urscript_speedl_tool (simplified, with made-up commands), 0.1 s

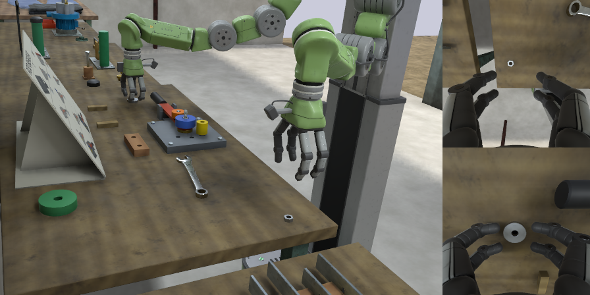R -284 522 1611, 0 100 0, 43 0 -90, 46, tips 18 -31 130, 18 31 130, -18 31 130, -18 -31 130. L 184 407 885, -1 100 1, -40 -1 92, 66, tips 19 41 146, 18 -41 147, -18 -40 146, -18 41 146. Base. Camera 1424, 3 39 92, 100 -7 0

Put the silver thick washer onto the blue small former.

right: speedl(in_tool([0.000, 0.004, -0.002, 0.00, 0.00, 0.00]), a=5)
right: rq_move(162)
right: set_thumb([0.000, 0.000, 0.000])
right: set_index([0.000, 0.000, 0.000])
right: set_middle([0.000, 0.000, 0.000])
right: set_ring([0.000, 0.000, 0.000])
left: speedl(in_tool([-0.015, -0.056, 0.003, -0.01, -0.01, -0.08]), a=5)
left: rq_move(123)
left: set_thumb([0.000, 0.000, 0.000])
left: set_index([0.000, 0.000, 0.000])
left: set_middle([0.000, 0.000, 0.000])
left: set_ring([0.000, 0.000, 0.000])
set_base([0.000, 0.000, 0.00])
